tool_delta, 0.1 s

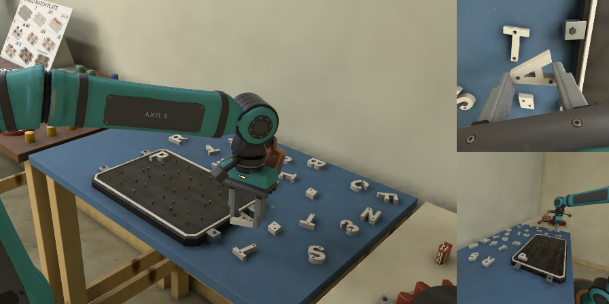R 60 581 865, 0 100 -1, -85 1 53, 47. Camera 652, 2 44 90, 100 -4 0

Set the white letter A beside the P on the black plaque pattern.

R467566500500499468490
